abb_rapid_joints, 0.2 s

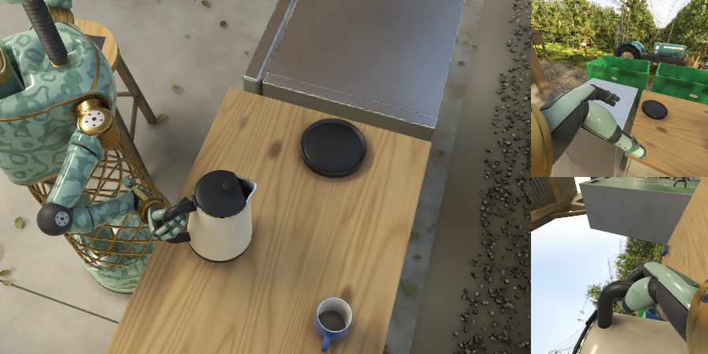R joints 91 137 39 140 -70 102 52, 159 -477 213, 69 -39 61, -48 -88 -1, 0, tips 9 37 102, 17 37 103, 7 43 105. L joints 144 48 78 100 123 53 -110, 390 39 350, -4 -74 -67, -100 7 -1, 81, tips 13 10 103, 18 -89 104, 3 -89 105. Torso joints 647. Camera 103 -1013 1300, 21 44 -87, 90 -44 0
T_ROB_R: MoveAbsJ [90.9,137.1,39.3,140.4,-69.7,101.8,52.2], vmax, fine, tool0;
T_ROB_R: g_MoveTo 0.0;
T_ROB_R: Set_thumb [8.9,36.8,102.1];
T_ROB_R: Set_index [17.3,36.5,103.5];
T_ROB_R: Set_middle [6.9,42.7,105.1];
T_ROB_L: MoveAbsJ [143.5,47.6,77.7,99.8,122.6,52.8,-109.6], vmax, fine, tool0;
T_ROB_L: g_MoveTo 80.6;
T_ROB_L: Set_thumb [12.7,10.3,103.3];
T_ROB_L: Set_index [17.8,-89.0,104.3];
T_ROB_L: Set_middle [3.4,-89.5,105.3];
Set_torso [646.8];

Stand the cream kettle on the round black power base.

T_ROB_R: MoveAbsJ [91.8,136.5,39.8,141.1,-69.4,102.1,52.1], vmax, fine, tool0;
T_ROB_R: Set_thumb [16.9,60.4,90.5];
T_ROB_R: Set_index [15.5,23.3,96.5];
T_ROB_R: Set_middle [4.5,34.2,100.1];
T_ROB_L: MoveAbsJ [143.6,48.3,77.7,100.2,122.6,52.9,-109.9], vmax, fine, tool0;
